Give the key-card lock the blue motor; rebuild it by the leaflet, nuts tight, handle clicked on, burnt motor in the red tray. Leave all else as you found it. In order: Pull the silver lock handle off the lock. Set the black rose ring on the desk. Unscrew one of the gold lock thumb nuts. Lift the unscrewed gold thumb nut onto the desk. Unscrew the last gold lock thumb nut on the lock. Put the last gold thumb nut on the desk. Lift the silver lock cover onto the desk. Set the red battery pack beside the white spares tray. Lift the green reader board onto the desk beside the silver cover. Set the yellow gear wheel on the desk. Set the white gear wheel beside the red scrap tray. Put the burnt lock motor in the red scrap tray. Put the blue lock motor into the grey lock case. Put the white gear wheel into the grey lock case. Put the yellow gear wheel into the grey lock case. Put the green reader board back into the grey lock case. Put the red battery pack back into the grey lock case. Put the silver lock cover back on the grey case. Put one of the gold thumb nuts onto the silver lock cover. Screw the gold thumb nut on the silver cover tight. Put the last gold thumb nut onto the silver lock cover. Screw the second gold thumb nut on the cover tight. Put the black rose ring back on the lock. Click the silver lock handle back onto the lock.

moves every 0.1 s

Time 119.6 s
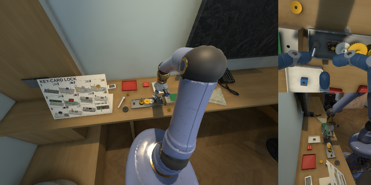C550 R534647368501600499403501526032t500470634i519511633m482510633e539533305

R468503496501498501500t500506499m502499500
R469506496t500505500i498499500
R472510496501499501500t500504500
R476514497
R482517498500498500500t500504498i495497497m505497497
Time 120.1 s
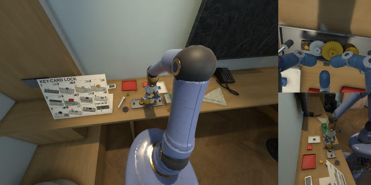C550 R520651366500600500403500523024t500477633i516509633m484509632e534534306

R488519499t500502500i500499500m500499500
R493517499t500503499i497498499m503498499
R498512500t500502500i502501501m498501501
R500506500t500501501
hold
